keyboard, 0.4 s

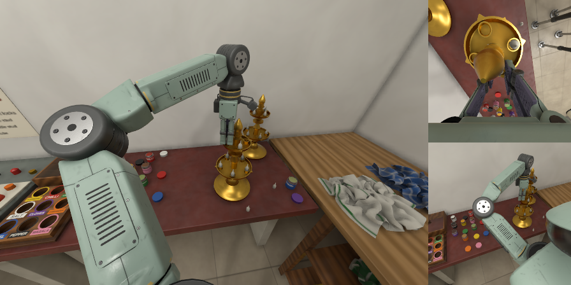R 47 284 433, 0 100 0, -18 0 -98, 20. Base. Camera 566, 0 58 82, 100 0 0

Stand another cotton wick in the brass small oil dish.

> a3 r50 s4
